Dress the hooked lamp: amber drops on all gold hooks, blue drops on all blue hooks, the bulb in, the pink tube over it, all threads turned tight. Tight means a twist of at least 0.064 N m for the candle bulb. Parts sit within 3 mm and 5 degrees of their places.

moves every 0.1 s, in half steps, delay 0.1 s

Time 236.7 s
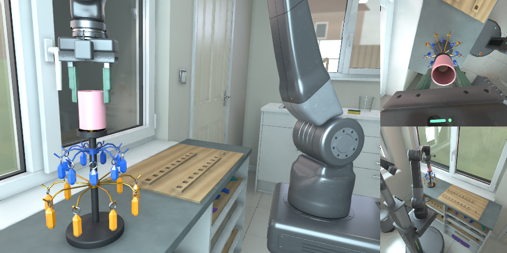C511 R447517392500600500600500506055e538438396

hold
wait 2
R502498500
R500500500
R500502500
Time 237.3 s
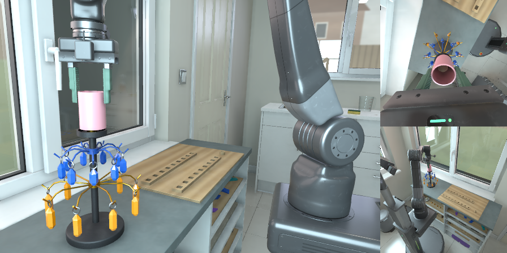C511 R447517393500600500600500506055e538438396

R502506500
R502508500
R502508500
R504508501
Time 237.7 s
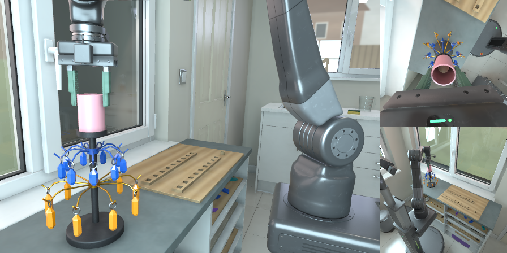C511 R447519392500600500600500506055e537439396

R504506501
hold
hold
hold
R502502500500500500525
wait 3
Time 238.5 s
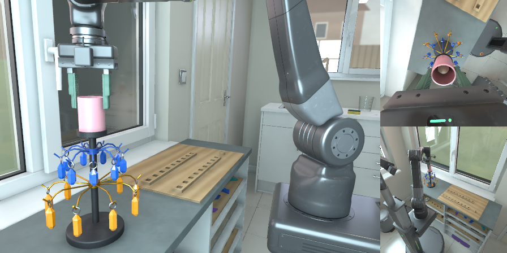C511 R447520392500600500600500506055e537439396

hold
hold
R504490501
R504474503
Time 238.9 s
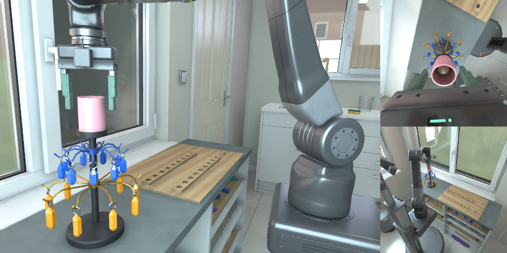C511 R447520392500600500600500506080e537439396

R506454501
R512434502
R526426503
R556446505
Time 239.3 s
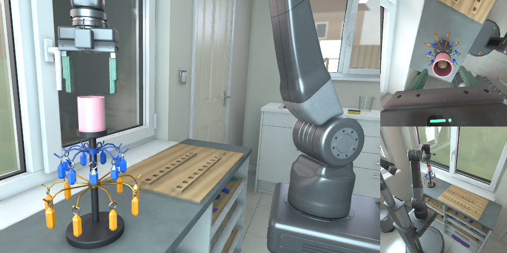C511 R449507393500600500600500506080e541436397

R585472505
R593488506
R582494506
R562498506500500500500
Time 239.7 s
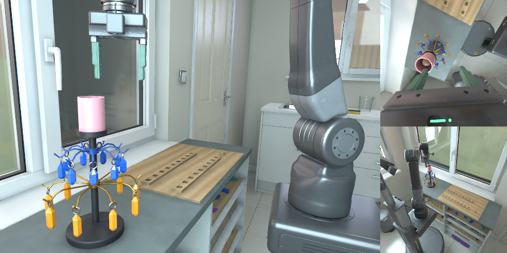C511 R467503394500600500600500506080e558430400

R542500504
R520500502
hold
hold
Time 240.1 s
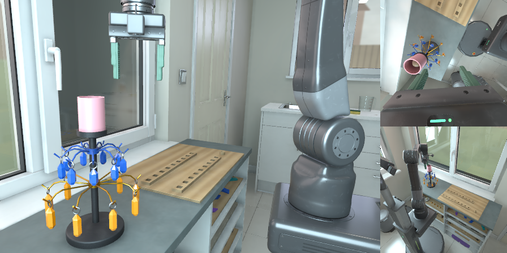C511 R472503394500600500600500506080e563429401

hold
hold
hold
R500500500
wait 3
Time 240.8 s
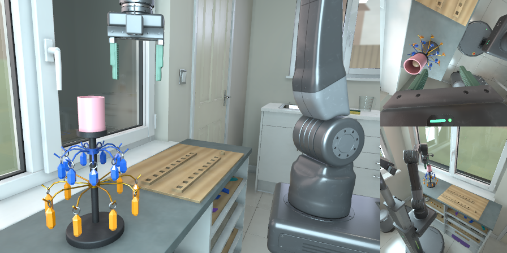C511 R472504394500600500600500506080e563429401

hold
hold
hold
hold
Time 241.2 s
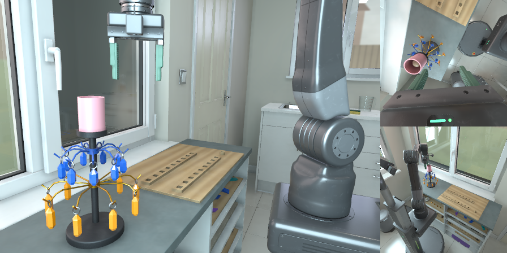C511 R472504394500600500600500506080e563429401

hold
hold
hold
hold
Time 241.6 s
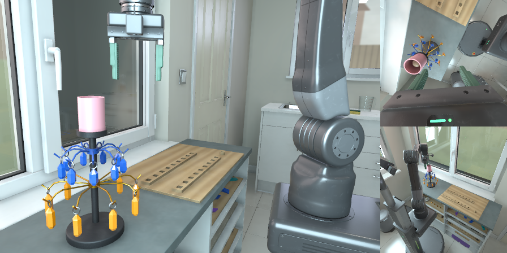C511 R472504394500600500600500506080e563429401

done
